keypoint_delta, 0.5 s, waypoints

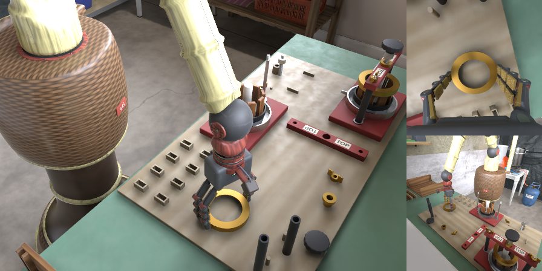R 53 746 538, 1 100 0, -85 0 -52, 110. Camera 1530, 0 69 73, 100 0 0

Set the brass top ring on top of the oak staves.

R502485506491501495508500505
